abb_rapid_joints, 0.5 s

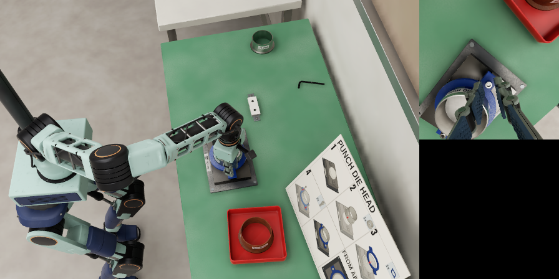R joints 45 63 69 94 -62 70 -113, 563 -25 84, 0 0 -100, -49 -87 0, 21. Torso joints 340. Base. Camera 561 -768 1446, -4 53 -85, 100 -5 -8
MoveAbsJ [45.0,62.5,68.9,93.5,-61.9,69.7,-112.5], vmax, fine, tool0;
g_MoveTo 20.5;
Set_torso [340.2];
Set_base [0.0,0.0,0.0];

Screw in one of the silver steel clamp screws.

MoveAbsJ [44.3,63.6,67.7,93.6,-62.5,68.8,-112.2], vmax, fine, tool0;
